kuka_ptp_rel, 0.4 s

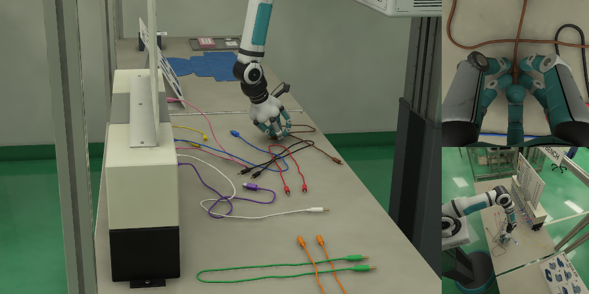R joints -8 79 91 -14 38 -41, 416 12 15, -42 -21 -88, 38 84 -38, 22, tips 0 -25 147, 23 -7 147, 8 8 143, 13 -17 93, -10 -5 143. Torso joints 970. Base. Camera 843 1965 716, -12 -93 -35, -99 12 0

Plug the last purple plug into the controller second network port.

GRIP(28.1)
SET_middle({middle_x 14.7, middle_y 16.0, middle_z 7.0})
SET_little({little_x -19.8, little_y -9.8, little_z 7.0})
